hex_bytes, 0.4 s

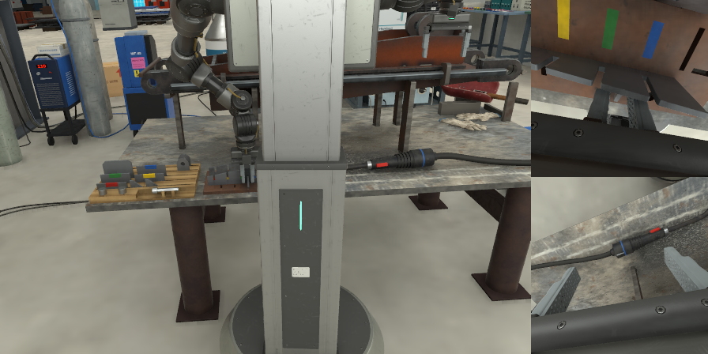R 569 215 1362, 0 100 0, -100 0 8, 110. L -88 640 1362, 0 100 1, 100 0 5, 22. Base. Camera 678, -1 42 91, 100 4 0

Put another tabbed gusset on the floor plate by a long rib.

80080080080080080000080279951D7FE80178DCC9800800800
